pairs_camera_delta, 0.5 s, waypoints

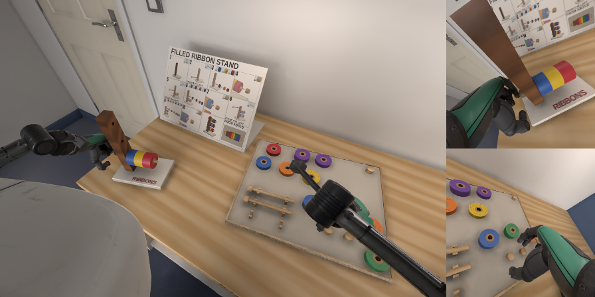R 274 182 541, 4 68 73, 92 -31 24, 57, tips 15 10 124, 24 82 125, 6 83 125, -10 40 66, -21 39 60. L -363 40 719, 21 70 68, -24 72 -66, 18, tips 16 -24 106, 17 -70 107, 6 -43 74, -10 -40 66, -21 -39 59. Base. Camera 601, -4 -69 -72

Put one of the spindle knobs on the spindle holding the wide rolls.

R: position x=+6 y=+25 z=+27 grip=-29 thumb thumb_x=+1 thumb_y=+23 thumb_z=-3 index index_x=-1 index_y=-13 index_z=-1 middle middle_x=+0 middle_y=-13 middle_z=-2 ring ring_x=+0 ring_y=+0 ring_z=-2 little little_x=+0 little_y=+1 little_z=-2 | L: position x=+0 y=+0 z=+0 grip=+1 thumb thumb_x=+0 thumb_y=+0 thumb_z=+0 index index_x=+0 index_y=-1 index_z=+0 middle middle_x=+0 middle_y=+0 middle_z=+0 ring ring_x=+0 ring_y=+0 ring_z=+0 little little_x=+0 little_y=+0 little_z=+0 | base forward=+0 left=+0 turn_left=+0.0
